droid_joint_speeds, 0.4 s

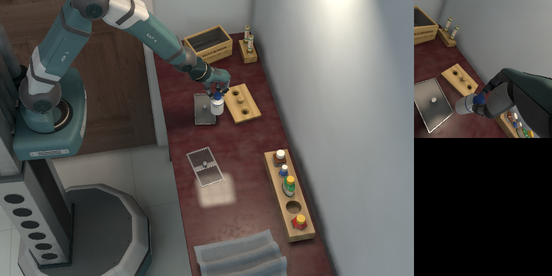R joints -11 29 118 -4 -6, 580 113 939, 1 -6 -100, 96 27 -1, 11, tips 15 28 124, 15 64 125, 6 44 64. Torso joints 661. Base. Camera 429 -1009 2255, 6 58 -81, 99 -10 0

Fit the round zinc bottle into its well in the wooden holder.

[0.44, 0.10, -0.36, 0.25, -0.01, 1.00, 0.000, 0.000, 0.000, 0.000, 0.000, 0.000, 0.000, 0.002, -0.002, 0.000, 0.000, 0.000, 0.000]
